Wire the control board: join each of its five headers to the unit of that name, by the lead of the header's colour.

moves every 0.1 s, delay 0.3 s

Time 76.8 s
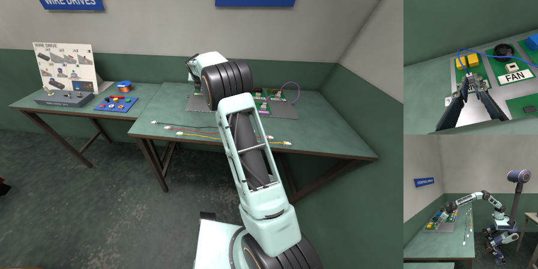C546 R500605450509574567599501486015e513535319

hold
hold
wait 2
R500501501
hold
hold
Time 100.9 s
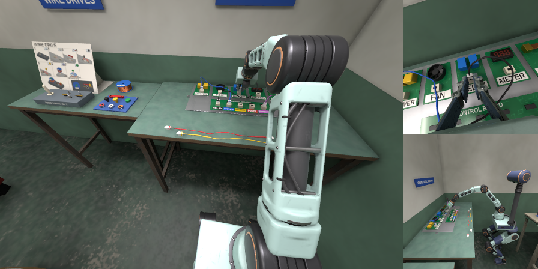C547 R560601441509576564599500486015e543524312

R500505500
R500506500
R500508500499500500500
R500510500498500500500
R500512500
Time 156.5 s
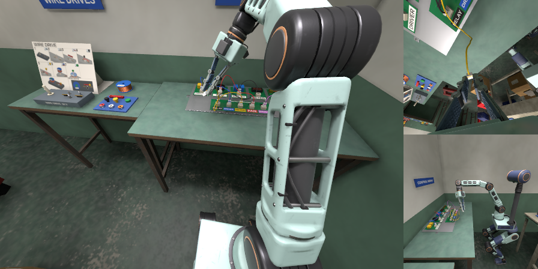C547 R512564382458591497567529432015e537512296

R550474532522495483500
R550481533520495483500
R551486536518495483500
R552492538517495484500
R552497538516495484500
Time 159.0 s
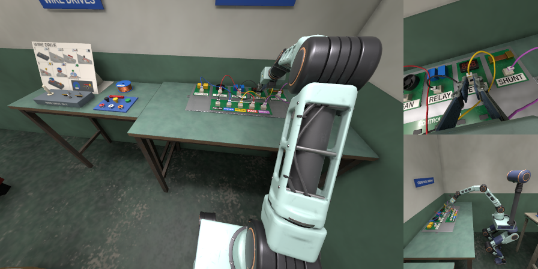C547 R589599437510574567599500485015e553524310

hold
hold
R500502500501499500500
R500505500501499499500
R501506500
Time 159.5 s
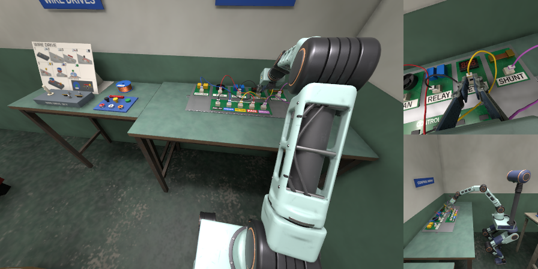C547 R589599437510574567599500485015e553524310

R499505500
R500504500
R499503500
R500504500
R500504500
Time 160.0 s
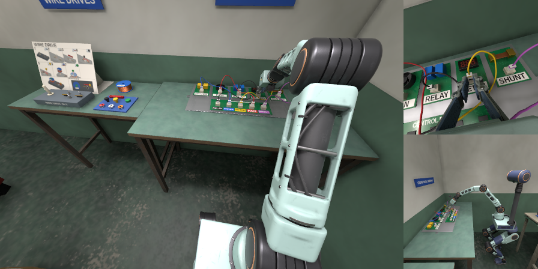C547 R590602437510573567599499486015e554524311

R500505499
R500506499
R500508499498500501500
R500509499
R500512499497500500500
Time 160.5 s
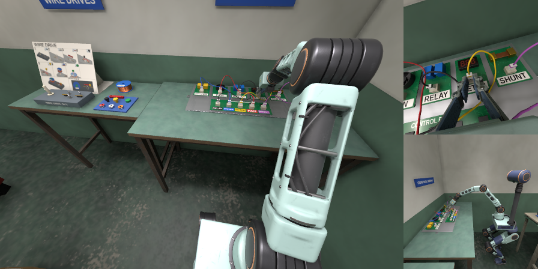C547 R590603437510573568599499486015e554524311

R500513499
R500514499496500501500
R500514499
R500516499
R500518499496500501500
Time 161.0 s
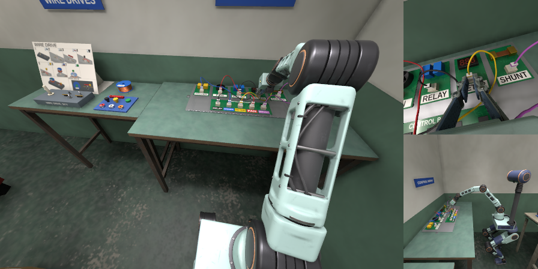C546 R590604437510573567599499486015e554525312

R500521499495500501500
R500523499
R500502502500500500500
hold
hold
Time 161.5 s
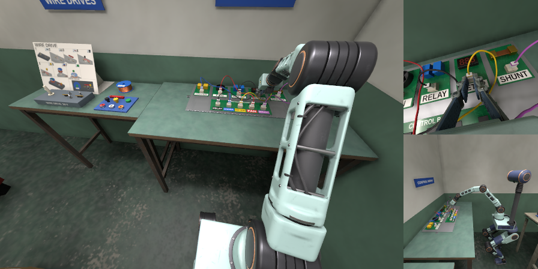C546 R590605437510573567599499486016e555525313

hold
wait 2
R501500502500500500513
hold
R500500501
hold
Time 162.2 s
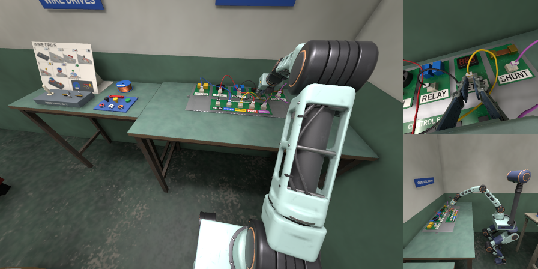C547 R589605437510574567599499486015e555525312

hold
R500500501
hold
hold
R499493497
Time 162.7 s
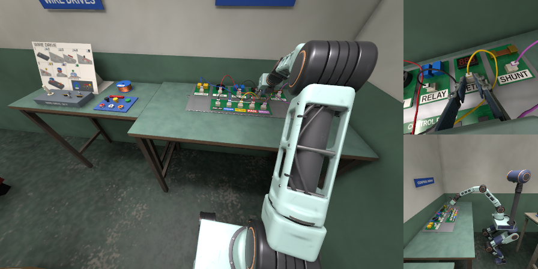C547 R590605437510574567599499486027e554525312

R499485491
R498474484
R498468479500500500503
R496462475
R496459472500500500515
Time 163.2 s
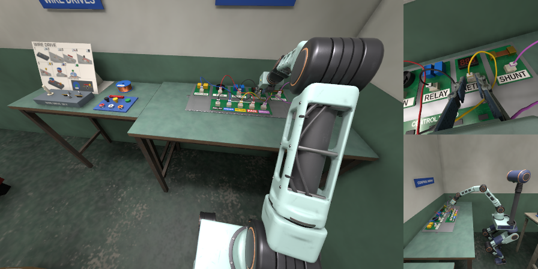C547 R589601434510574567599499486028e553521307

R496458470
R496459468499500500523
R496461467
R496462468499500501519
R497464470
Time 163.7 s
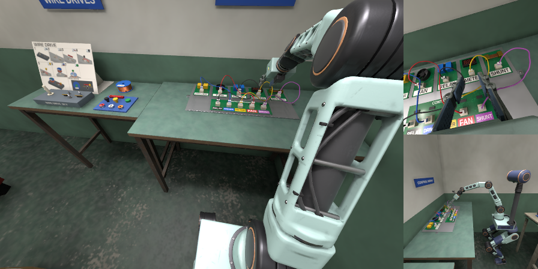C547 R587579419510573568599499486048e549510290

R498470475500500500509
R498478481
R498485487
R499493495
hold
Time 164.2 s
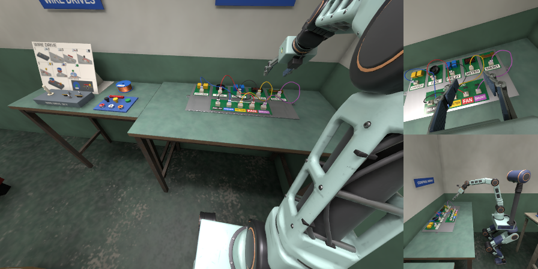C547 R585560404510573568599499486074e545504274

hold
hold
hold
hold
hold
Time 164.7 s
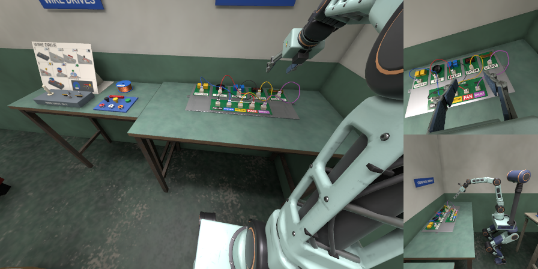C547 R585557401510573567599499486074e544503273

hold
hold
hold
hold
hold
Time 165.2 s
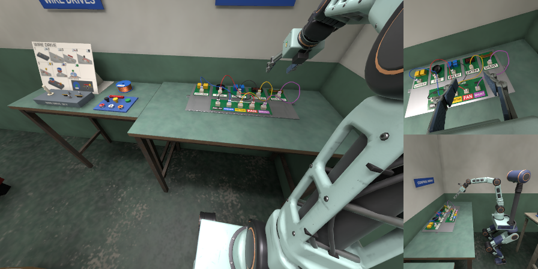C547 R585557401510573567599499486075e544503273

hold
hold
hold
hold
hold
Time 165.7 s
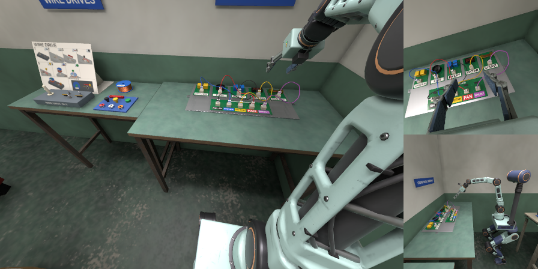C547 R585557401510573567599499486075e544503273

done
